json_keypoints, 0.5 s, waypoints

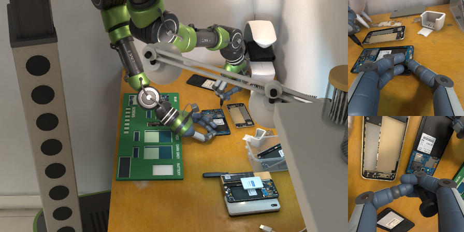R 472 -5 45, -25 -5 -97, -93 -25 25, 0, tips 0 3 125, 12 0 129, -12 4 128. L 380 -127 21, 88 9 -47, -6 -95 -30, 4, tips 0 11 146, 12 -10 147, -12 -10 147. Base. Camera -116 -1398 1054, 23 78 -58, 96 -28 0
{"right": {"points": [501.9, 1.8, 161.1, 481.4, -2.1, 42.5, 462.7, -7.1, 47.6], "thumb": [0.0, 3.3, 125.1], "index": [11.5, 0.0, 128.7], "middle": [-11.5, 3.8, 127.7]}, "left": {"points": [274.6, -137.6, 77.1, 379.6, -138.1, 17.7, 381.0, -115.2, 24.8], "thumb": [0.0, 11.0, 145.5], "index": [11.5, -10.2, 146.5], "middle": [-11.5, -10.1, 146.6]}, "base": [0.0, 0.0, 0.000]}

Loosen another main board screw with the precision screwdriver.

{"right": {"points": [501.2, 1.2, 166.3, 480.5, -2.5, 47.7, 461.8, -7.5, 52.8], "thumb": [0.0, 18.2, 111.9], "index": [11.5, -15.3, 118.6], "middle": [-11.5, -7.1, 120.6]}, "left": {"points": [275.1, -136.2, 77.1, 379.5, -137.4, 16.6, 381.1, -114.4, 23.8], "thumb": [0.0, 12.0, 146.4], "index": [11.5, -9.8, 146.0], "middle": [-11.5, -9.9, 146.2]}, "base": [0.7, 0.3, 0.000]}
